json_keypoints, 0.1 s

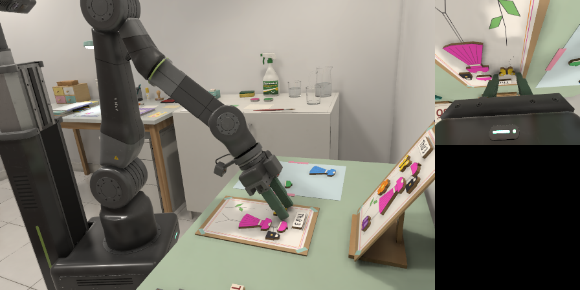R 483 -144 19, 50 -17 -85, 33 94 0, 38. Base. Camera 414 -759 391, -10 94 -33, 99 7 -10
{"arm": {"points": [423.1, -123.2, 120.7, 473.1, -171.5, 18.6, 492.5, -116.4, 18.8]}, "base": [0.0, 0.0, 0.000]}

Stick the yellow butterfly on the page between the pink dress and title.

{"arm": {"points": [422.7, -123.3, 122.0, 472.7, -171.7, 20.0, 492.1, -116.6, 20.0]}}
